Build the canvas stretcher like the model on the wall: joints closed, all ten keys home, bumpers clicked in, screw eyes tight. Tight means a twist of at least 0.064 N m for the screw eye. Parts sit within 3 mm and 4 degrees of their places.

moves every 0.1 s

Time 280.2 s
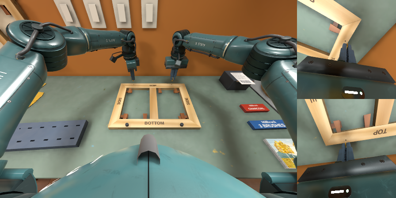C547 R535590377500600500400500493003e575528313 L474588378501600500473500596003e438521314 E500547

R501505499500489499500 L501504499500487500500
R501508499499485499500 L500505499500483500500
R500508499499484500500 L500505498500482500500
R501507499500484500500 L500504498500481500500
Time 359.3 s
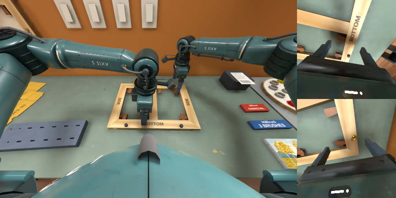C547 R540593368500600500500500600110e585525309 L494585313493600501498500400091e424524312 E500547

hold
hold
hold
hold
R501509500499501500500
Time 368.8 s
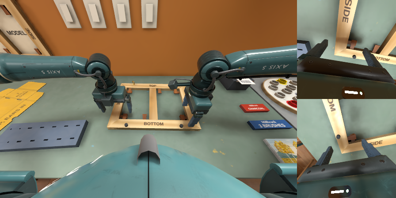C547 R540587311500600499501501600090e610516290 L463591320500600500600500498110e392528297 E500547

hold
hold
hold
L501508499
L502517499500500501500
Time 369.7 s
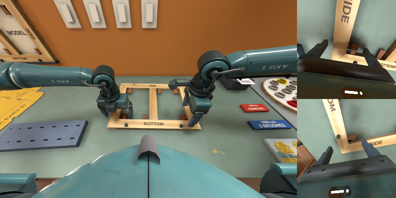C547 R540587311500600499501501600090e610516290 L463601319499600500600501498110e394532298 E500547

L500509500
hold
hold
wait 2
L500500500500500500463
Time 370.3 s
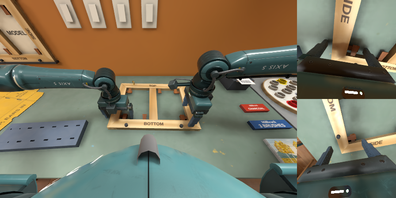C547 R540587311500600499501501600090e610516290 L463602319499600500600501498110e394533299 E500547

hold
hold
hold
hold
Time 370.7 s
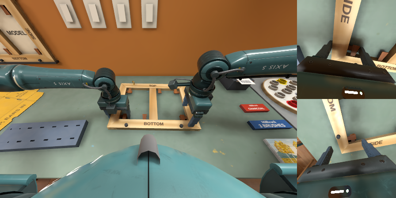C547 R540587311500600499501501600090e610516290 L463602319499600500600501498078e394533299 E500547

hold
hold
hold
hold
L500500500500500500507
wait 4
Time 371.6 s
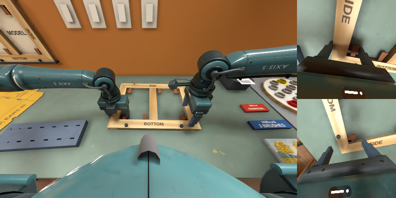C547 R540587311500600499501501600090e610516290 L463602320499600500600501499076e394533299 E500547

L500500500500500500514
hold
hold
hold
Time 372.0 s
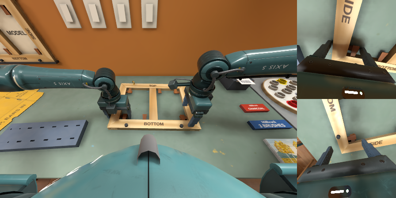C547 R540587311500600499501501600090e610516290 L463602320499600500600501499090e394533299 E500547

L500495500e501494500
L500486500
L500479505
L500476513
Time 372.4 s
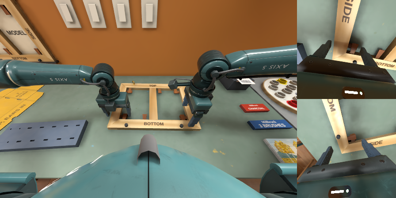C547 R540587311500600499501501600090e610516290 L463597320499600500600501499090e394530298 E500547

L501480527500501500520
L502490543
L502498554
L502501558
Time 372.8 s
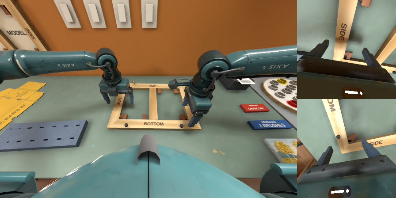C547 R540587311500600499501501600090e610516290 L464592336499600499600501498110e399529302 E500547

L502500557
L502500554501500499500e528501516
L502500546
L501500535
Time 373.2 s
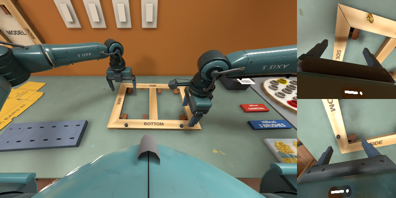C547 R540587311500600499501501600090e610516290 L464591358500600499600500498110e410530308 E500547

L501501522
hold
L500500502
hold
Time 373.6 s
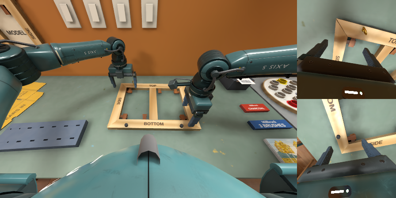C547 R540586311500600499501501600090e610516290 L464591364500600499600500498110e413530310 E500547

hold
hold
L500493501500495500500
L501485503500488500500
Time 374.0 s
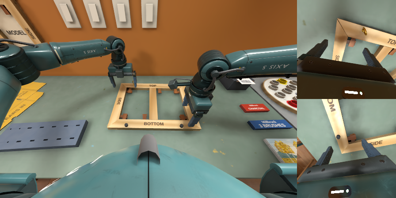C547 R540587311500600499501501600090e610516290 L464591364500600500600500501110e413530310 E500547

L503484504500478500500
L504489505499468500500
L505494505499463500500
L505497505500462500500
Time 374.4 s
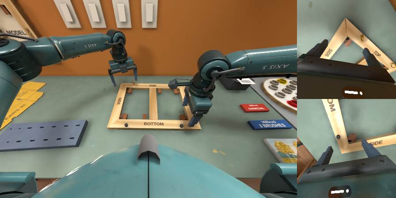C547 R540587311500600499501501600090e610516290 L466585366501600500591500541110e416527311 E500547

L504499505500462501500
L504499506499462500500
L504500506499462500500
L505502505500462500500
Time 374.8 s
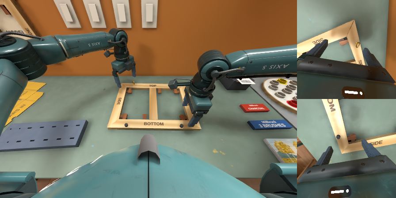C547 R540587311500600499501501600090e610516290 L468585368500600500556500583110e419527312 E500547

L505505505500462500500
L504508505500464500500
L503513504499473500500
L502515503499482500500
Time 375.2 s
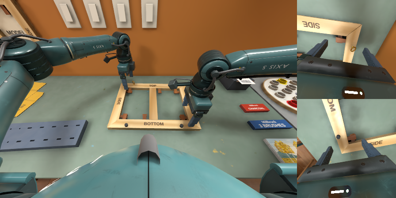C547 R540587311500600499501501600090e610516290 L469589370500600500508500600110e422528313 E500547

L501511501500491500500
hold
hold
hold
hold
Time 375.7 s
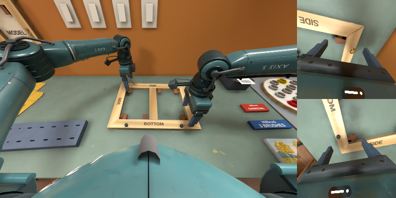C547 R540587311500600499501501600090e610516290 L470591370500600500503500600110e423529313 E500547

L498508499500500501500
L497515498
L497519498
L498517499
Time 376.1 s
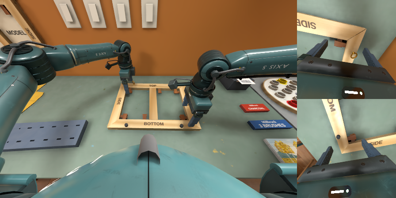C547 R540587311500600499501501600090e610516290 L469597370499600500503500600110e422532313 E500547

L499516500
L500513500
L500508500
L500503500
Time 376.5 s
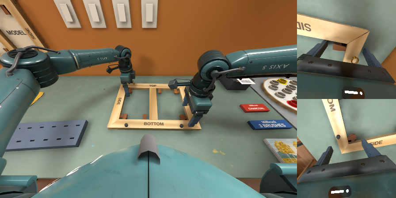C547 R540587311500600499501501600090e610516290 L469601370499600500503500600110e422534313 E500547

hold
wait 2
L500500500500500500463
hold
hold
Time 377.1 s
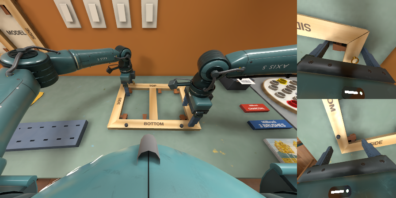C547 R540587311500600499501501600090e610516290 L469602370499600500503500600097e422534313 E500547

hold
hold
hold
hold
hold
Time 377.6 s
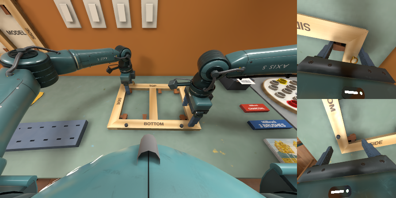C547 R540587311500600499501501600090e610516290 L469601370499600500502500600077e422534313 E500547

hold
L500500499500500500507
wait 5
R510496500500501500470 L500500500500501500514
R523491500 L500498500
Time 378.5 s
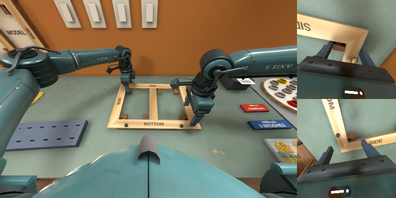C547 R542585311500600499502501600083e612516289 L469602369499600500503500600084e422534313 E500547

R538484500 L500488500500500500500
R549479499e533506456 L499477499
R555477499e532510451 L490469495
R554478499e527514454 L479466488500500500470e476478490
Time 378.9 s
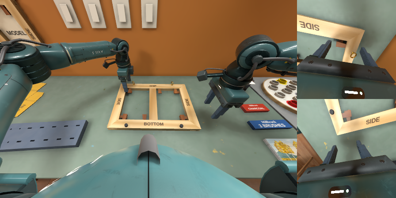C547 R560578311499600499502501600060e624519272 L467594369499600500502500600091e420530312 E500547

R544482499e518514465 L465466480
R531487499e510509477 L456467472
R516494500499500499500 L451468470
R506498500 L453470471
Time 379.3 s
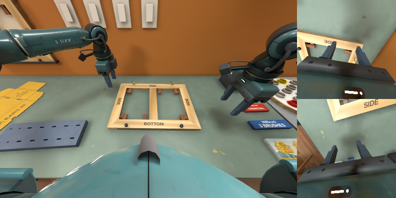C547 R574572310499600499502501600060e630523261 L448578357500600500502500600060e401522302 E500547

L462476477
L473483483
L486491491
hold
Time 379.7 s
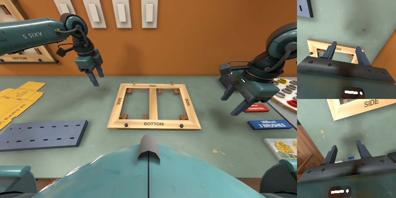C547 R574572310500600498502502600060e630523261 L439572350500600500502500600061e391520294 E500547

hold
L500501501500500501500
hold
hold
hold
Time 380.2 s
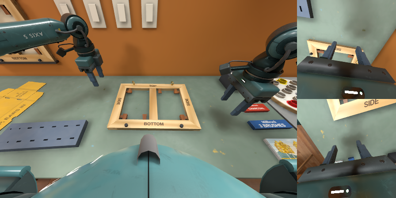C547 R574572310500600498502502600060e630523261 L438572351499600500502500600061e391519294 E500547

L503502496500509500540
L506503492500518500540
L508505490500523500540
L509505489500525500539
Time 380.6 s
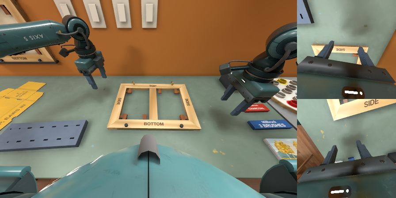C547 R574572310500600498502502600060e630523261 L440573349499600500519500598076e390520294 E500547

L511506487500530499500e498502499
L512507485500535499500e497502498
L512508484500537500500e498502499
L512508484500537500500
